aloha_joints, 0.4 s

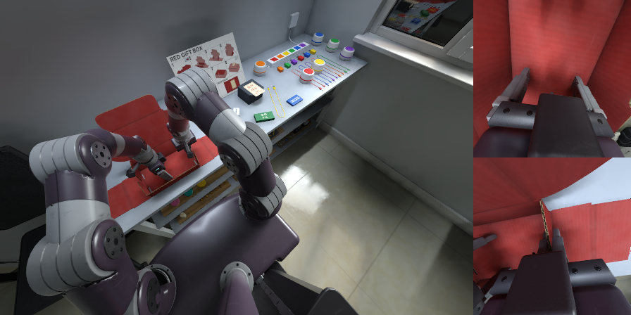R joints -9 27 29 96 -10 16 21, 489 -132 37, 23 -1 -97, -4 -100 0, 7. L joints -21 38 23 84 10 33 -80, 463 11 16, 0 -10 -99, -100 4 0, 85. Torso joints 630. Base. Camera -10 -43 710, 39 -32 -86, -63 -78 0
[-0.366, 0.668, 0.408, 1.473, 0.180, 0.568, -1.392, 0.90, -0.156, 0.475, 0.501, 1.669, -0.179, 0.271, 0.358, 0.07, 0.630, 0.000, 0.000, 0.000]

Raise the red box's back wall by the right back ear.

[-0.358, 0.652, 0.407, 1.484, 0.185, 0.578, -1.393, 0.91, -0.160, 0.479, 0.506, 1.670, -0.185, 0.266, 0.365, 0.00, 0.630, 0.000, 0.000, 0.000]
